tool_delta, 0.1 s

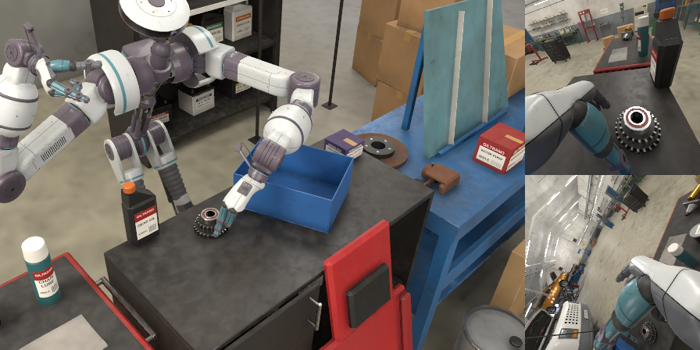R -454 715 1370, 100 5 -3, -4 25 -97, 85, tips 21 -14 152, 22 129 153, 9 54 93. L -77 1155 1309, -28 95 13, 41 -1 91, 83, tips 22 14 152, 22 -124 154, 8 -55 93. Camera 1217, 2 60 80, 100 -3 0

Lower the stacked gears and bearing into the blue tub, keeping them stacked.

R498501509501498500501t500500500i500500500m500500500 L500500500500500500501t500500500i501495498m500500500
